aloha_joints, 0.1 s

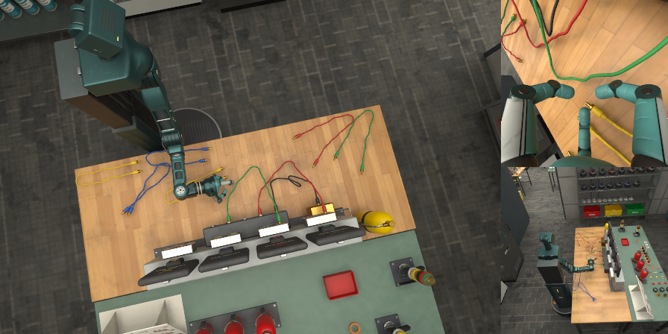R joints 91 24 77 81 -94 98, 268 -436 82, 65 -2 -76, -76 -5 -64, 36, tips 0 -26 137, 23 13 136, -23 13 137. Torso joints 639. Base. Camera 355 -567 1482, 3 14 -99, 98 -21 0
[1.595, 0.420, 1.342, 1.405, -1.644, 1.705, 0.24, 0.000, -0.026, 0.137, 0.023, 0.013, 0.136, -0.023, 0.013, 0.137, 0.639, 0.000, 0.000, 0.000]

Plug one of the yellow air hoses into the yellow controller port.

[1.587, 0.420, 1.342, 1.400, -1.636, 1.705, 0.24, 0.000, -0.026, 0.137, 0.023, 0.013, 0.136, -0.023, 0.013, 0.137, 0.639, -0.022, 0.000, 0.000]
